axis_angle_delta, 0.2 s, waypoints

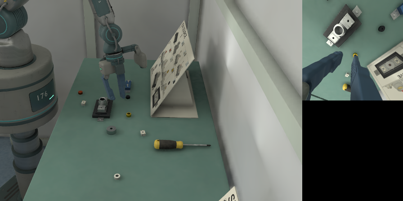R 476 88 912, 19 -6 -98, 59 81 7, 28. Camera 1051 -894 1601, -35 77 -53, 90 43 3

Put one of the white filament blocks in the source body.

position: 2.1 0.0 0.0; rotation: 0.15 0.01 0.99 10.1
